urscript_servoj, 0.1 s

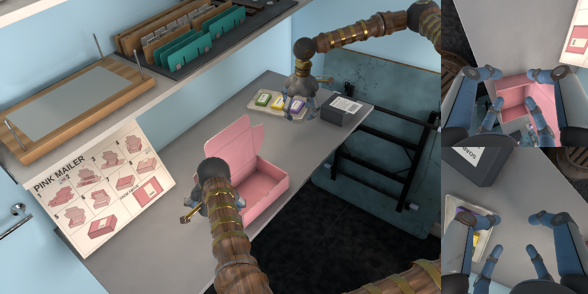R joints 85 84 -99 112 79 -82 -28, 559 -535 1009, 5 -2 -100, 55 83 1, 87, tips 0 -53 179, 54 0 179, 0 54 179, -54 0 179. L joints 38 85 -95 101 81 -64 -103, 742 44 1056, 21 -31 -93, 96 25 13, 79, tips 0 50 179, 50 0 179, 0 -49 179, -49 0 179. Torso joints 418. Base. Camera 426 672 1940, 29 -68 -67, -95 -28 -13
servoj([1.4877, 1.4702, -1.7259, 1.9534, 1.3724, -1.4274, -0.4972]) # right
rq_move(141) # right
set_thumb([0.000, -0.053, 0.179]) # right
set_index([0.054, 0.000, 0.179]) # right
set_middle([0.000, 0.054, 0.179]) # right
set_ring([-0.054, 0.000, 0.179]) # right
servoj([0.6671, 1.4820, -1.6558, 1.7632, 1.4143, -1.1177, -1.7948]) # left
rq_move(151) # left
set_thumb([0.000, 0.050, 0.179]) # left
set_index([0.050, 0.000, 0.179]) # left
set_middle([0.000, -0.049, 0.179]) # left
set_ring([-0.049, 0.000, 0.179]) # left
set_torso([0.418])
set_base([0.000, 0.000, 0.0000])

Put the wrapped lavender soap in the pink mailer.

servoj([1.4919, 1.4609, -1.7144, 1.8379, 1.3886, -1.4362, -0.4613]) # right
set_thumb([0.000, -0.054, 0.179]) # right
set_middle([0.000, -0.050, 0.178]) # left
set_base([0.000, 0.000, 0.0002])
